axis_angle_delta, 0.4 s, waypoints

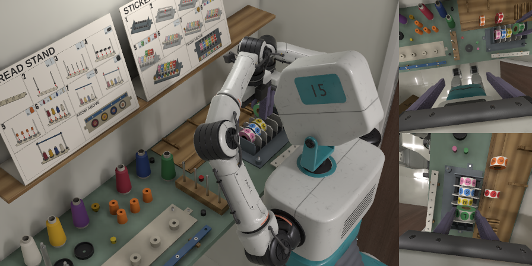R 474 -352 125, 1 0 -100, 100 -1 1, 57. L 304 -26 345, 0 0 -100, 0 -100 0, 128. Base. Camera -378 977 1382, 49 -57 -66, -77 -64 -2

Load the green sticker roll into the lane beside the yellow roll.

right position: -0.3 -1.2 -2.0; rotation: -0.22 0.97 0.04 0.8; gripper: 5.3
left rotation: 0.81 -0.57 -0.16 0.1
